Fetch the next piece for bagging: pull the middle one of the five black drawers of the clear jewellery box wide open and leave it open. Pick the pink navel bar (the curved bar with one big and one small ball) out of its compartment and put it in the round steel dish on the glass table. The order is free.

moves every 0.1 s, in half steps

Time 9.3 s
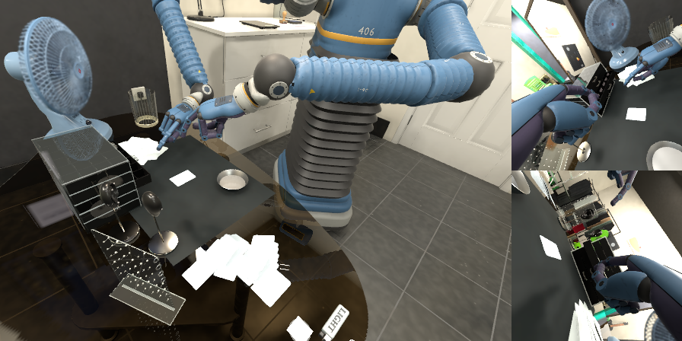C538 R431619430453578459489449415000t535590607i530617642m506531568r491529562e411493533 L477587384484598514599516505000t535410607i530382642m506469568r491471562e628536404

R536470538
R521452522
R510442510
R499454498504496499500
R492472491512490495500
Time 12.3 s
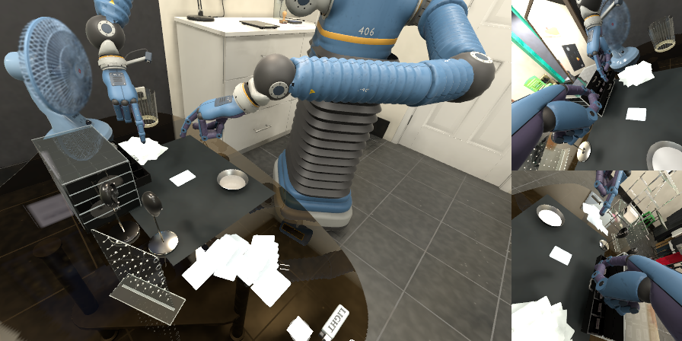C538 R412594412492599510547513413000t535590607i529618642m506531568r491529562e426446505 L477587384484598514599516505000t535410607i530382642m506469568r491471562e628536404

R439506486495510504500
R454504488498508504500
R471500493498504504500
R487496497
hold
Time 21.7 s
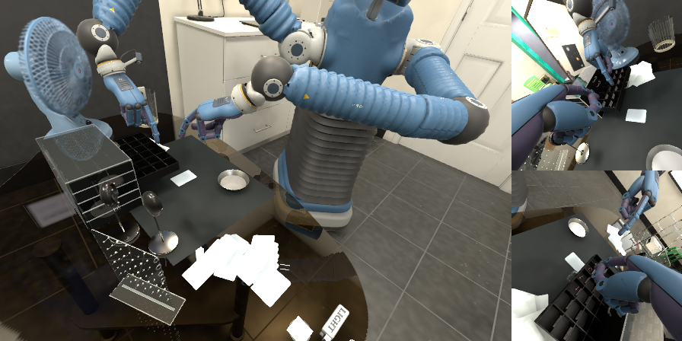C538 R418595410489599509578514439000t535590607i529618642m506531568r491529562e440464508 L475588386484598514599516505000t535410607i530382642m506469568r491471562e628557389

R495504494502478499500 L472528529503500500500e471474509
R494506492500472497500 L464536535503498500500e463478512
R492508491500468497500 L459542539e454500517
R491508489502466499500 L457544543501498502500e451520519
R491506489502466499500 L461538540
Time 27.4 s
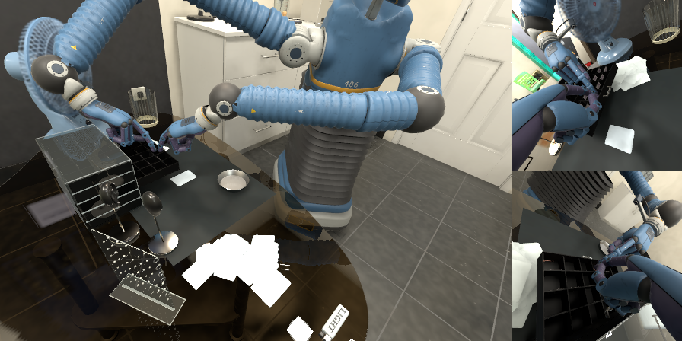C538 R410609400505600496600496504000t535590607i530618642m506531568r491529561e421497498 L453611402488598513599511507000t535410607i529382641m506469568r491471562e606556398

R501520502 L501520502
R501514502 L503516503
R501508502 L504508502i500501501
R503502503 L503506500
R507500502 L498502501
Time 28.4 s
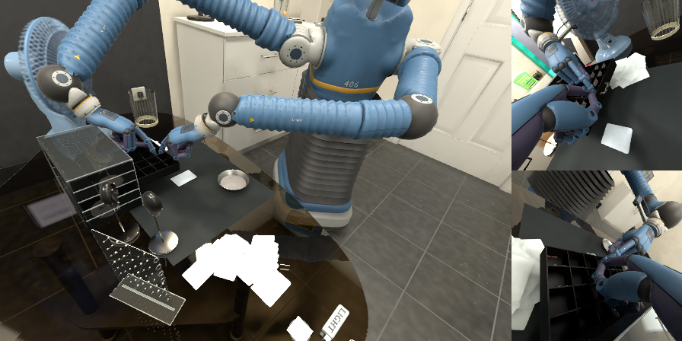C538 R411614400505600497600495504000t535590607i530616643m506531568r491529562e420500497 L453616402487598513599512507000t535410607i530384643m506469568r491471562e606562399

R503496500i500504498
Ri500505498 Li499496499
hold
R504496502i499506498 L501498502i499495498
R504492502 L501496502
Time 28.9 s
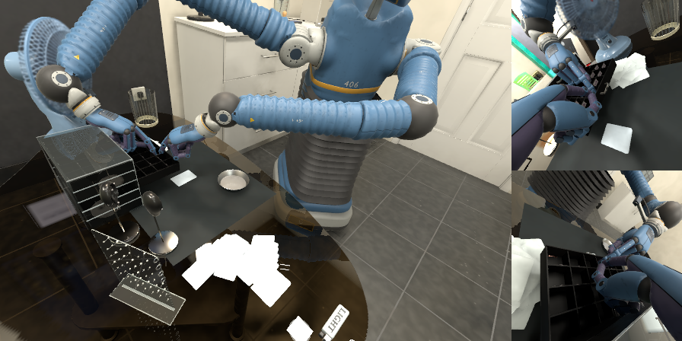C538 R411614400505600497600495504000t535590607i530616642m506531568r491529562e420500497 L453616402487598513599512506000t535410607i530384643m506469568r491471562e606562399

R504488502 L500490503
R504478502i500507498 L500480503i498494498
R504468502i500507497 L500470503
R506456501i501507497 L501456502i500494498
R507452502i501507497 L501450502i501493497
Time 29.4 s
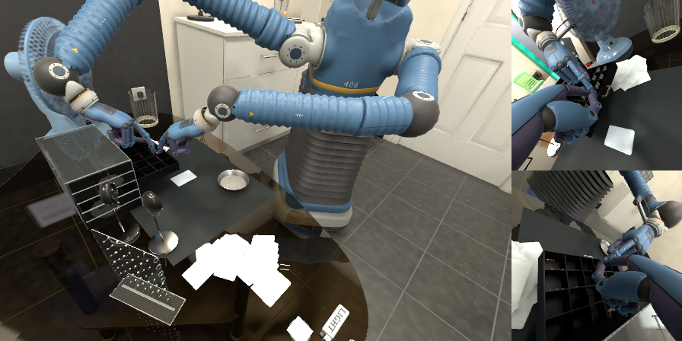C538 R411609400505600496600495504000t535590607i529617642m506531568r491529562e421497498 L453611402488598513599511507000t535410607i528384643m506469568r491471562e605559399

R505452503i501508497 L501454502
R504460502 L500460503
R504474502i501508497 L500474503i501492497
hold
Ri501508497 Li502491497
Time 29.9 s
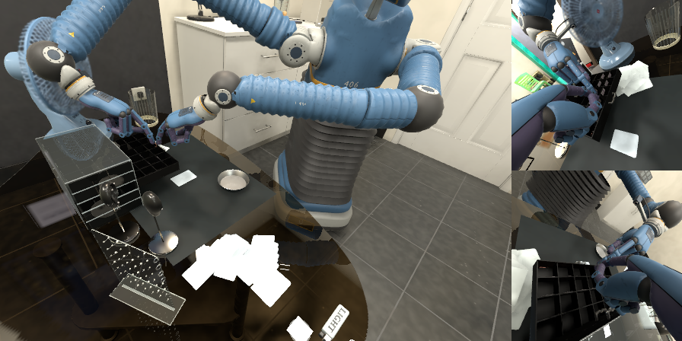C538 R411602400504600496600496504000t535590607i529617642m506531568r491529562e423493499 L453604402489598513599511507000t535410607i529384643m506469568r491471562e605556398

R506496501
Li501491496
Ri500509496 Li501490496
hold
Li501490496
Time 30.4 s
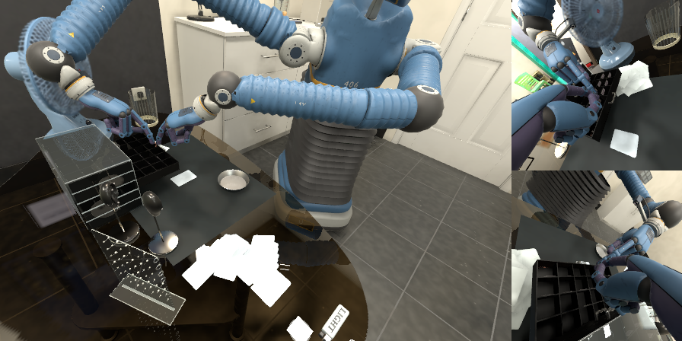C538 R411602400505600497600496504000t535590607i530617642m506531568r491529562e423493499 L453604402489598513599511507000t535410607i529383643m506469568r491471562e605556398

Ri500510496 Li501490495
R507496502 L501494502
R511496501i500511496 L506494501
R518496500 L513494500i502489495e500500500
R530496499 L523496499i502489496
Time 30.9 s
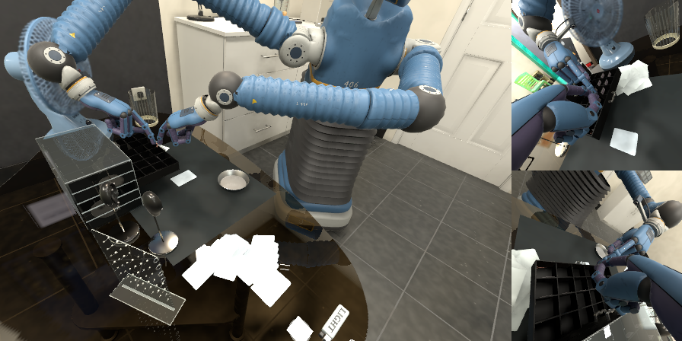C538 R412602400505600497600496504000t535590607i529618642m506531568r491529562e423493499 L454604402489598513599511507000t535410607i530383642m506469568r491471562e607555397

R542494497 L534496498i501489496
R553496495 L546496496
R562496493 L555496494i501489495
R569496492i501508496e504494486 L562496493i501492496e550502479
R575496493e506494485 L566496492
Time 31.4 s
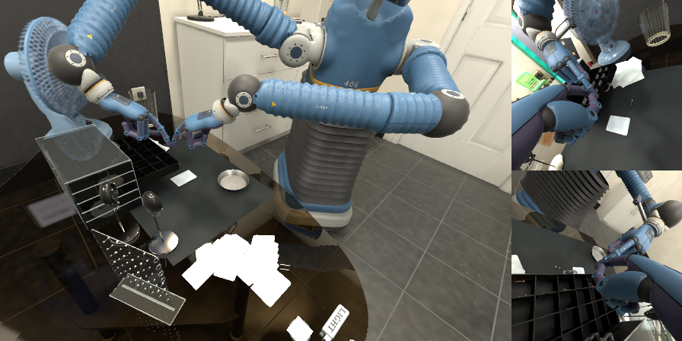C538 R424602398504600497600496504000t535590607i529619642m506531568r491529562e425489499 L467604400488598513599511507000t535410607i530381641m506469568r491471562e619555392

R576496492i501507496e504496483 L570494491i500493497
R576500492i501507497 L572498493i500492497
R576498492 L570496491
R576498495 L570496491e560506484
R575498493 L570498491e558504486
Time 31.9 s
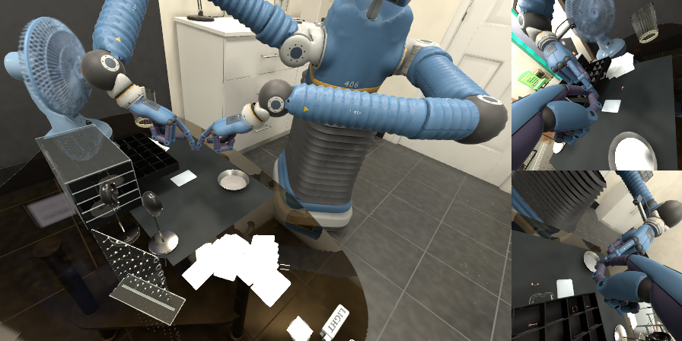C538 R443603396504600497600496504000t535590607i529619641m506531568r491529562e427485497 L485605398488598513599511507000t535410607i530381642m506469568r491471562e637555387

R575500493 L568500491i500493497e558506489
R572506493i501506498 L565506491
R567512494 L560510492
R561520496 L557518494
R556526495 L553524495
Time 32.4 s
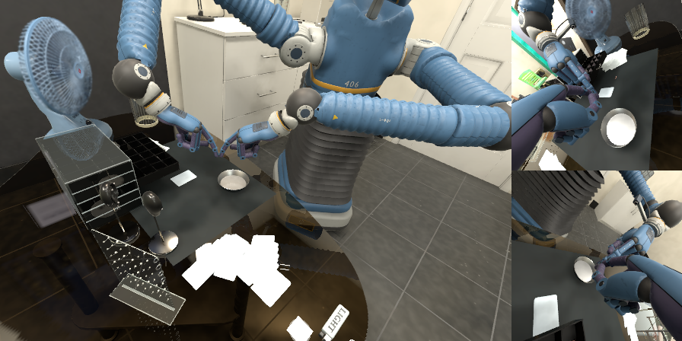C538 R459606395504600497600496504000t535590607i529619642m506531568r491529562e429484492 L501608397488598513599511507000t535410607i530382642m506469568r491471562e654557385

R550532495i502507497 L546532493i500493497e537522498
R544536497 L540536495
R538536499 L532536497i500493498
R530534501i502507496 L524532498
R521528501 L517528499
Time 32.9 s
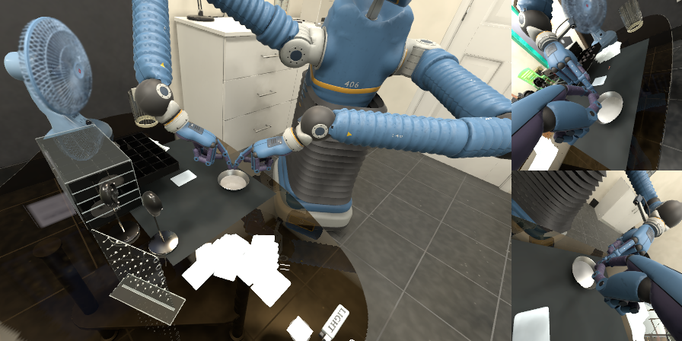C538 R469616394504600497600496504000t535590607i530619642m506531568r491529562e428488486 L511617396488598513599511506000t535410607i530382642m506469568r491471562e663562385

R515522503i501506497 L510522500i500492496
R511514501 L506514501i500491496
R507506502 L503506500i499492496
Li499493497
hold
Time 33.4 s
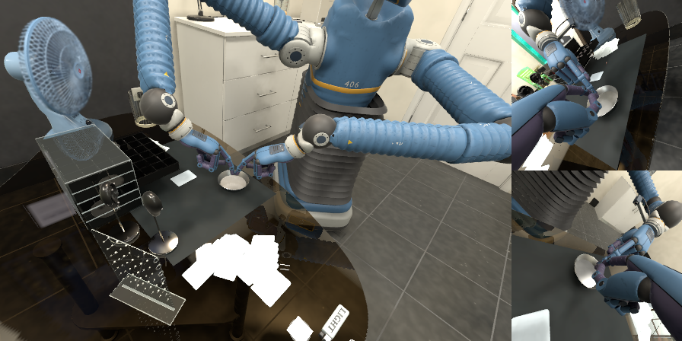C538 R471620394505600497600495504000t535590607i529618642m506531568r491529562e428490484 L513622395489598513599511506000t535410607i530380641m506469568r491471562e665565385

hold
R502496509497502500500 L497494500497502503500i500494498
R497494518496508501500 L494494499494506502500i500495498
R487492531493514501500 L492492499491514505500e487500500
R480490542490520500500i502506498 L489490499487520506500i499494497
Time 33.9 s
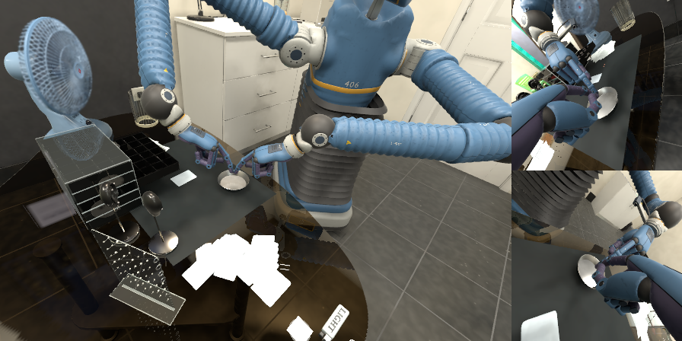C538 R468620398504600492600496497000t535590607i530621641m506531568r491529562e426489489 L511622395487599509599513498000t535410607i530379641m506469568r491471562e664565385

R475490552487526500500e498482569 L486490499484524508500i499496498
R472488557484530500500i501502499e506472573 L484490500482526510500
R467490561483530501500i500497501 L483490498482528510500i500503501
R461492563484532503500i499495502 L480492501481530508500i501505502
R453496562486530501500i499495502 L468494505481530508500i501505502
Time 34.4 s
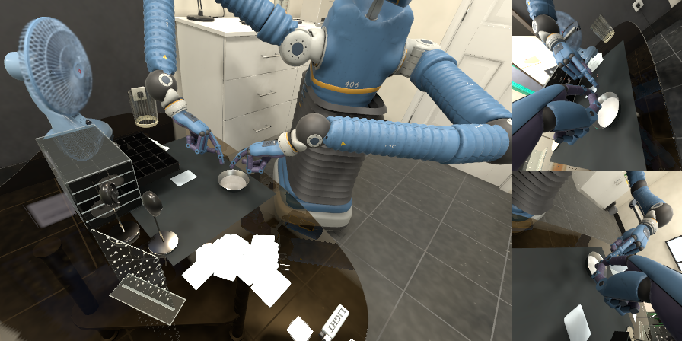C538 R459618411500597478595493470000t535590607i530620641m506531568r491529562e426484513 L506620394481598497594517471000t535410607i530380641m506469568r491471562e660567385

R446498563486530501500i499497501 L455496508482530510500
R437504562486528501500 L436498514482530510500e432522512
R430506560486528501500 L422498518482528510500e417518516
R426508558487526500500 L411500521481528508500e406520521
R426510555490524500500 L410504522482526510500e404526525
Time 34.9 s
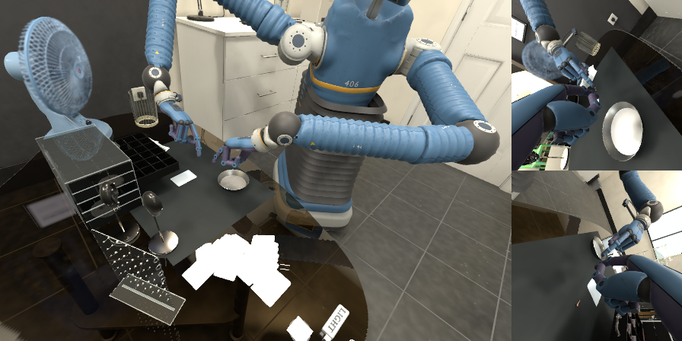C538 R440620426494594466585487449000t535590607i530618642m506531568r491529562e426488540 L486621397472595487582517445000t535410607i530381642m506469568r491471562e643571388

R429512546491518502500 L411504521485522507500e406524528
R433510535494514502500 L416500517488518507500e409520531
R441510525496508501500 L420504516491514505500e413520533
R450508518498504501500 L426508514493508504500e417516535
R463506512498502501500 L435508512494504502500e426514533
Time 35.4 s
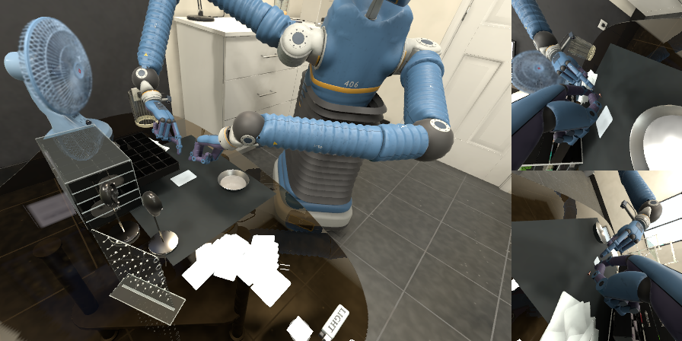C538 R424624432490592463580485442000t535590607i530618642m506531568r491529562e427494551 L464623400466593483573514433000t535410607i530381642m506469568r491471562e621575395

R477502506 L445504509497502503500e437510531
R490500503 L462504508
L477500503
L490498503
hold
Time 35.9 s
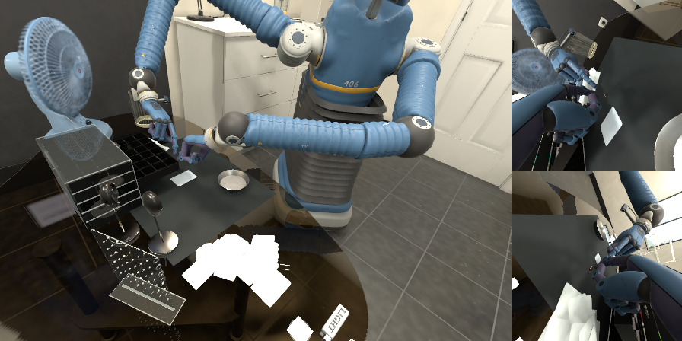C538 R421625433490592463580485442000t535590607i530618642m506531568r491529562e426495551 L456625400466592483573515433000t535410607i530381642m506469568r491471562e612576399

L501496502498502501500
hold
L501496502500500500500
L498500501
L490510500
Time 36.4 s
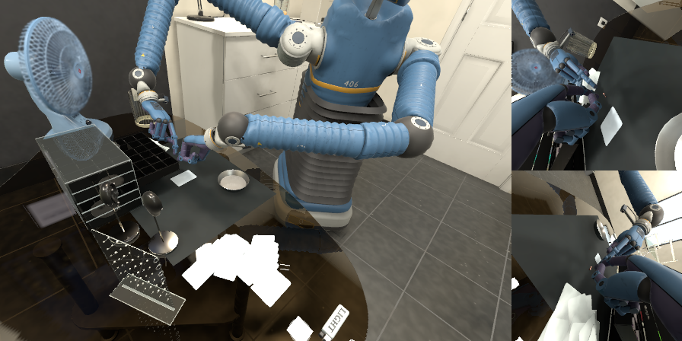C538 R421625433490592463580485442000t535590607i530618642m506531568r491529562e426494551 L456625400465592483572515432000t535410607i530381642m506469568r491471562e611576399

L484520503
R500496500 L483522504
L490518503
L497514503
L503508503
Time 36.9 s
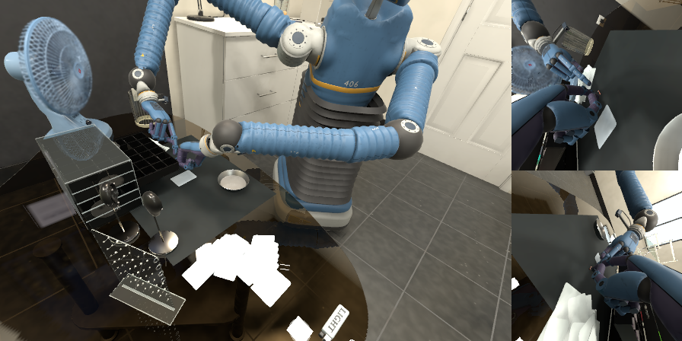C538 R421625432490592463580485442000t535590607i530618642m506531568r491529562e426495551 L452631401466592483572515432000t535410607i530381642m506469568r491471562e608580402

L505500503
L509496505
L511496507e500498500
L511496507
L511496507
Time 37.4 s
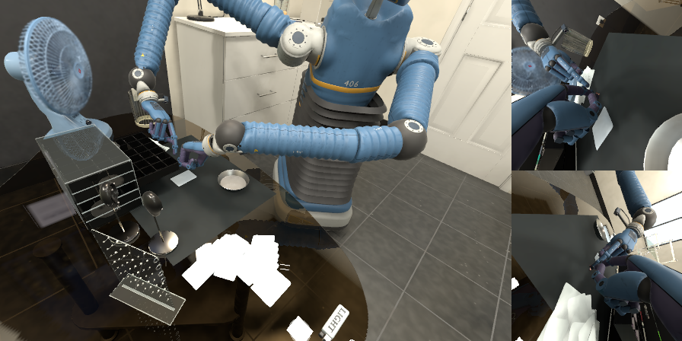C538 R421625432490592463580485442000t535590607i530618642m506531568r491529562e426494551 L454631402465592483572515432000t535410607i530381642m506469568r491471562e609580401

L510498510
L509496511
L506496511
R500498500
R497502497 L501494502
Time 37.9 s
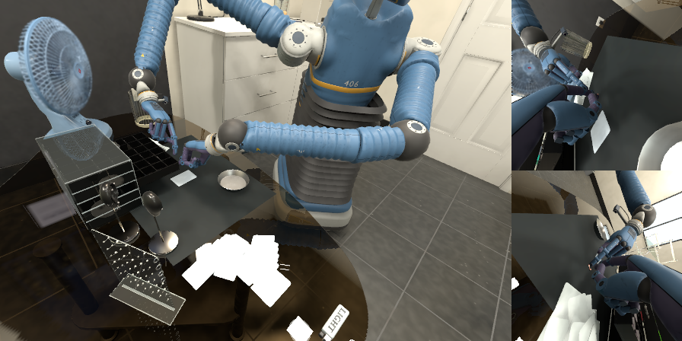C538 R421625432490592463580485442000t535590607i530618642m506531568r491529562e426495551 L456631404465592483572515432000t535410607i529381642m506469568r491471562e611580400

R497504497 L500490497
R496502498 L497482497
R496500498 L496472498
R499500498 L497472500
L500482500
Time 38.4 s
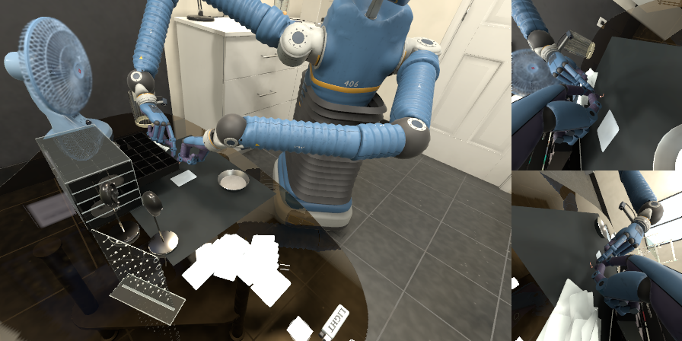C538 R420627431490592463580485442000t535590607i530618642m506531568r491529562e425496550 L455627403466592483572514432000t535410607i530382642m506469568r491471562e610578400

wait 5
L500494500
hold
hold
L501496502
hold
L501498502
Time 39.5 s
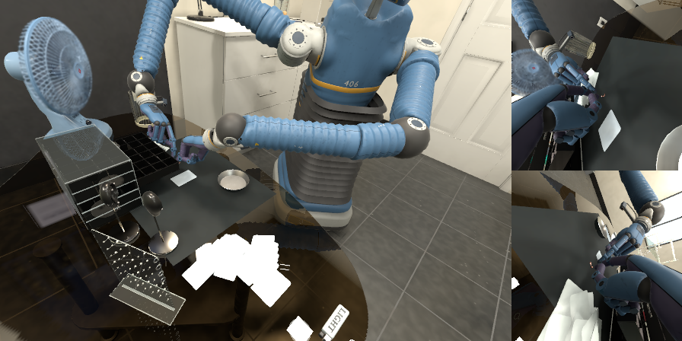C538 R420627431490592463580485442000t535590607i530618642m506531568r491529562e425496550 L454627402465592483572515432000t535410607i530382642m506469568r491471562e610578400

R499504498 L504506502
R499514496 L505514503
R500518497 L505520503e494514505
R502516499 L503516503
L501508504
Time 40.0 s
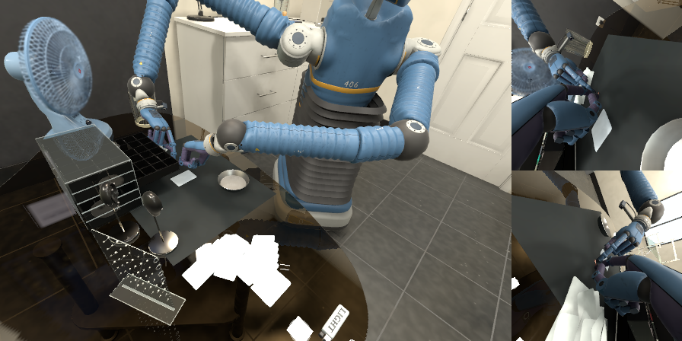C538 R420631430490592463580485442000t535590607i530618642m506531568r491529562e423499548 L455631403465592483572515432000t535410607i530382642m506469568r491471562e610579400

R503498500 L499500506
R503496500 L498498507
L495498507
L495498504
hold
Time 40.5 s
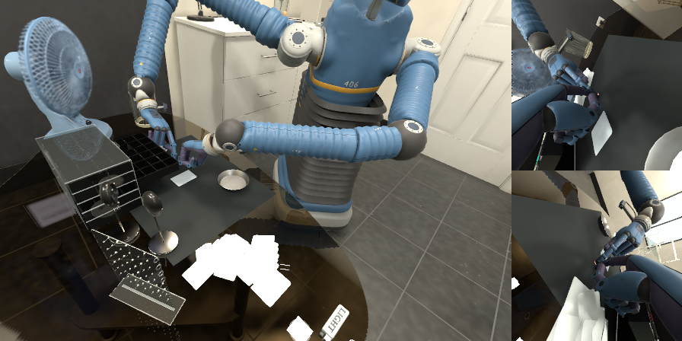C538 R420631430490592462580485442000t535590607i530618642m506531568r491529562e423500548 L454631404465592483572515432000t535410607i530382642m506469568r491471562e609580401

L500498497
L499498496
L497498497
R503498500 L497498497i499501501
R504498499 L497498500
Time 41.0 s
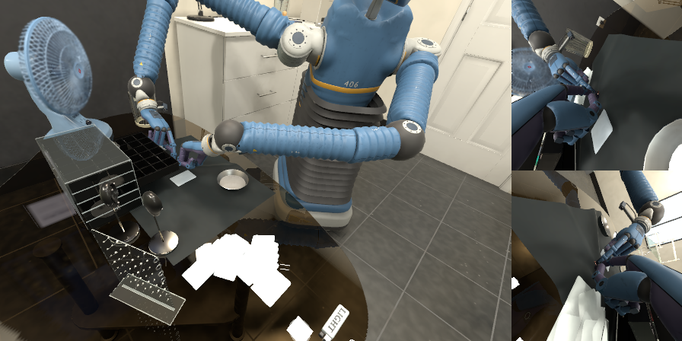C538 R420631430490592462580485442000t535590607i529618642m506531568r491529562e423500548 L453631403465592484572515432000t535410607i530381642m506469568r491471562e609580401

R507498496 L495498504
hold
Ri502503500
Li499498499
Ri502504499
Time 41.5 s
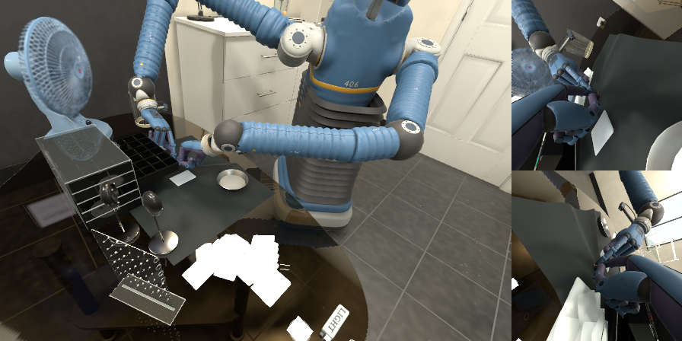C538 R420631430490592462580485442000t535590607i528616644m506531568r491529562e423500548 L453631403465592484572516432000t535410607i530383643m506469568r491471562e608581402

Li499498499
Ri503504498 Li499498499
Li499497499
Ri503505498
Ri503506498 L500498503
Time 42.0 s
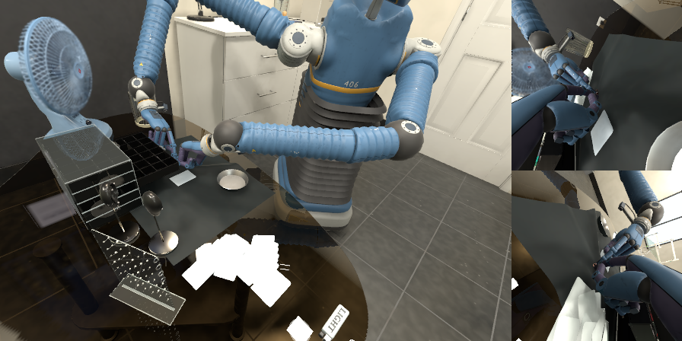C538 R420631430490592462580485442000t535590607i529618642m506531568r491529562e423500548 L453632403465592484572515432000t535410607i529381642m506469568r491471562e608581402

Ri503504498
hold
hold
hold
Li501499500
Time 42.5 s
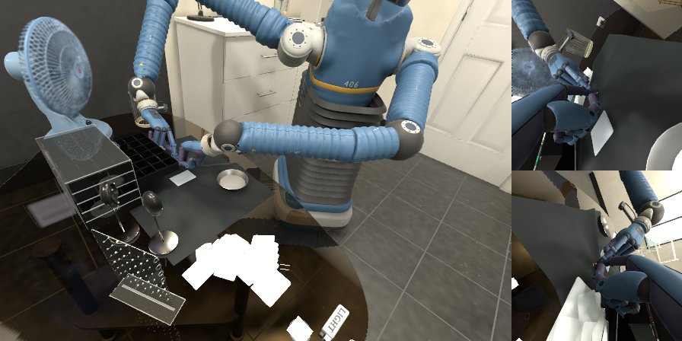C538 R420631430490592462580485442000t535590607i530618642m506531568r491529562e423500548 L453631403465592484572515432000t535410607i529382642m506469568r491471562e608581402

R503498500501500502500
hold
L501498502
R500494503 L504494499499498498500i501498499
R495490504503498503500 L507490499496496498500
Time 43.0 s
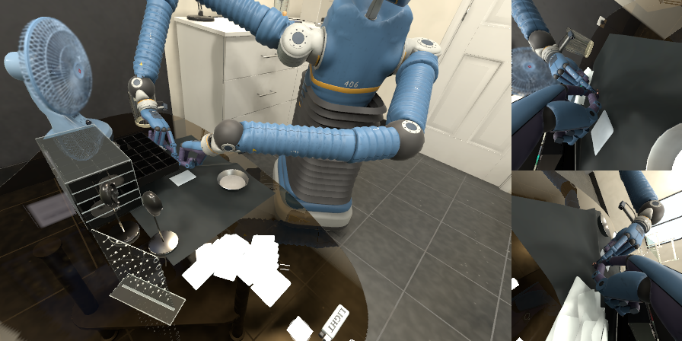C538 R420631430490592463580485442000t535590607i532620641m506531568r491529562e423500548 L453631403465592483573515433000t535410607i530381642m506469568r491471562e608580401

R492490506i501503499 L511486501496496498500
R492492509503496503500i498498501 L512482505497496497500i500501500
R498494510i498497501 L510484510499494498500
R504496507501498502500i498497501 L509486514499494498500
R508496509501498502500 L506490511499496498500
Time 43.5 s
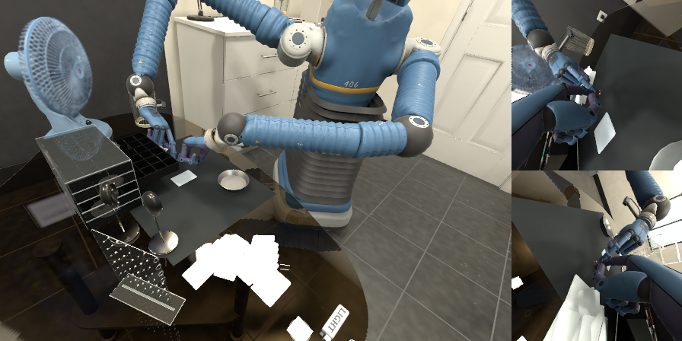C538 R419630432489593464582488443000t535590607i530619642m506531568r491529562e424498547 L455628405468593480576512436000t535410607i530381641m506469568r491471562e611576399

R509494508501496502500 L504492507499496498500
R511494507 Le490492503
R512496505
R514496507
R512496505
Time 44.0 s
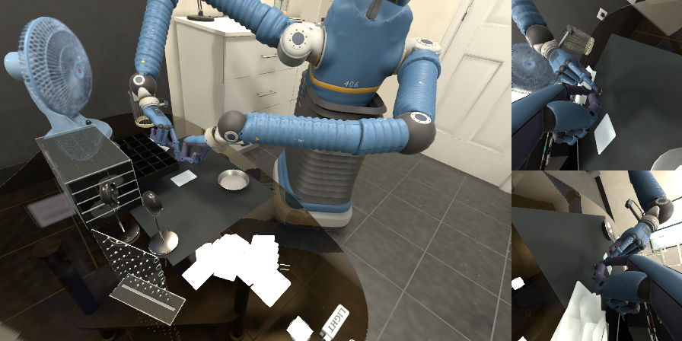C538 R422630433489593464582488445000t535590607i530619642m506531568r491529562e424496548 L456628405469593479577512437000t535410607i530381641m506469568r491471562e611573398

R507494505
R500490503
R491486495
R486484486
R490488488
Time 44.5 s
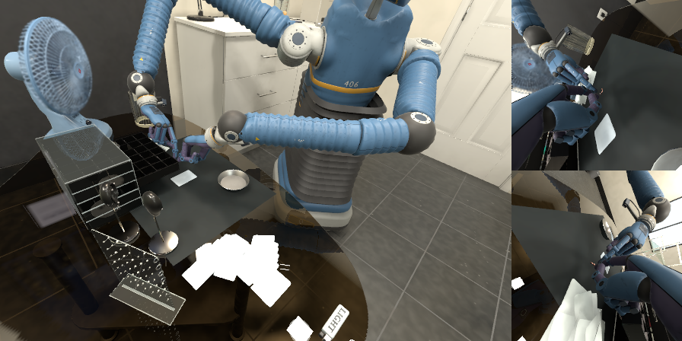C538 R420628432489593464582488445000t535590607i530619642m506531568r491529562e425495547 L456628405469593479577512437000t535410607i530381641m506469568r491471562e611573398

hold
hold
hold
R503500500505496496500 L505500506506496495500
R503504500512494493500 L508506509511494491500
R503508500 L506508508508494494500
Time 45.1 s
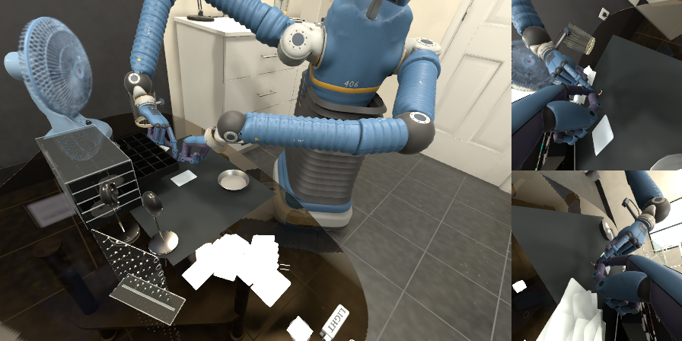C538 R420629432492594468583488446000t535590607i530619642m506531568r491529562e424494543 L456629406472594482579512439000t535410607i530381641m506469568r491471562e610573399

R503506500503498497500 L504508505
R503502503 L501502504
R501500502 L501500502
hold
hold
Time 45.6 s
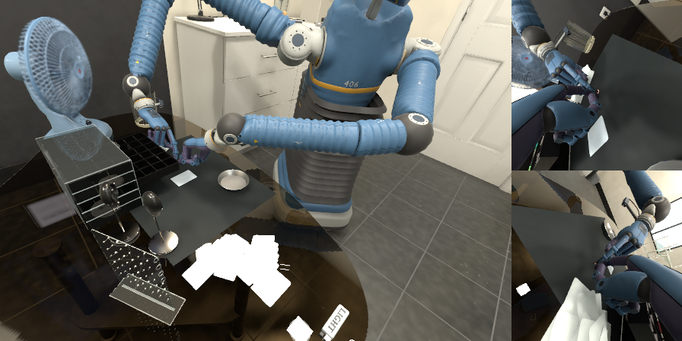C538 R420631431494595469584488447000t535590607i530619642m506531568r491529562e423495542 L457631407473595483579512440000t535410607i530381641m506469568r491471562e610574399

R501496502 L501498502i500501501
hold
Li499502501
hold
R503496500 L500498503
